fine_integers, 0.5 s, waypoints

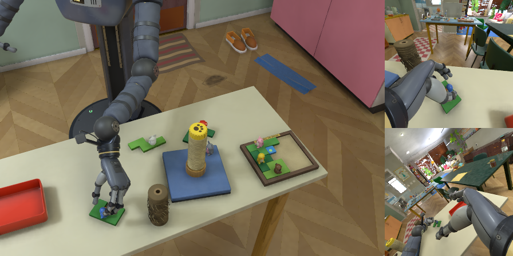R 565 -79 331, 31 90 -30, 95 -30 9, 96, tips 15 -12 123, 21 106 124, 4 106 125, -13 107 122, -28 104 102. L 804 293 59, 58 -25 -78, -50 -86 -9, 40, tips 15 -19 124, 23 -74 125, 6 -74 125, -10 -40 66, -22 -40 59. Base. Camera 1342 635 1022, -68 -12 -73, -21 98 4
56506,-7925,33071,-16676,-13135,-13016,9600,1493,-1201,12307,2112,10563,12425,394,10632,12533,-1255,10667,12163,-2815,10435,10223,80436,29331,5877,27675,-7870,10090,3951,1478,-1938,12413,2338,-7369,12497,630,-7410,12530,-972,-4035,6597,-2175,-3960,5926,0,0,0

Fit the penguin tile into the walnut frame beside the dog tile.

56504,-7909,33077,-16673,-13136,-13018,9600,1492,-1201,12307,2113,10562,12425,393,10631,12533,-1256,10666,12164,-2815,10434,10224,80518,29463,3508,27684,-7877,10119,3258,1486,-2141,12392,2336,-7341,12521,626,-7073,12528,-1072,-4035,6597,-2075,-3860,5926,1,1,-2
